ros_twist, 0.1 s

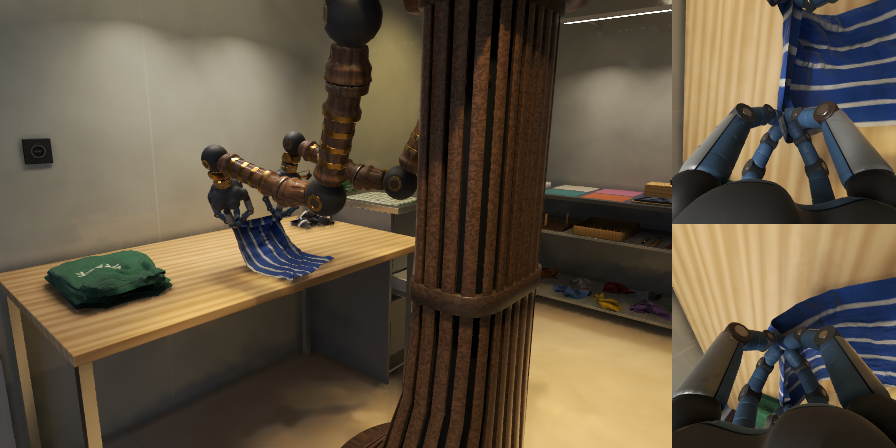R 741 -71 962, 34 0 -94, -66 71 -24, 11, tips 0 -16 174, 12 1 172, -1 15 173, -14 -3 173. L 741 117 960, 32 -46 -83, -73 -68 9, 2, tips 0 13 175, 9 -1 172, -2 -8 172, -10 5 174. Base. Camera -630 1035 1319, 68 -70 -22, -72 -70 0

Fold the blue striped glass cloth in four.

right_twist: {linear: {x: -0.011, y: 0.000, z: 0.008}, angular: {x: 0.00, y: 0.00, z: 0.00}}
right_gripper: {position: 0.000}
right_thumb: {thumb_x: 0.000, thumb_y: 0.000, thumb_z: 0.000}
right_index: {index_x: 0.000, index_y: 0.000, index_z: 0.000}
right_middle: {middle_x: 0.000, middle_y: 0.000, middle_z: 0.000}
right_ring: {ring_x: 0.000, ring_y: 0.000, ring_z: 0.000}
left_twist: {linear: {x: -0.011, y: 0.000, z: 0.008}, angular: {x: 0.00, y: 0.00, z: 0.00}}
left_gripper: {position: 0.000}
left_thumb: {thumb_x: 0.000, thumb_y: 0.000, thumb_z: 0.000}
left_index: {index_x: 0.000, index_y: 0.000, index_z: 0.000}
left_middle: {middle_x: 0.000, middle_y: 0.000, middle_z: 0.000}
left_ring: {ring_x: 0.000, ring_y: 0.000, ring_z: 0.000}
cmd_vel: {linear: {x: -0.006, y: 0.000}, angular: {z: 0.00}}
